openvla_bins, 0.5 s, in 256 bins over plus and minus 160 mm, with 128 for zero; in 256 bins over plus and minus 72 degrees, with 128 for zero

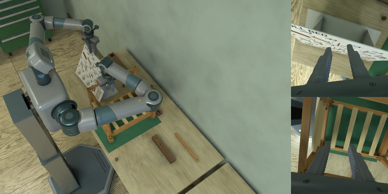R -238 -34 1612, -6 58 81, 79 -47 39, 42. L -417 -355 1963, -2 60 80, 89 37 -27, 36. Base. Camera 2448, 2 -60 -80

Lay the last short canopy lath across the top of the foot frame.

224 144 119 127 125 123 84 128 128 128 128 128 128 72 128 128 128
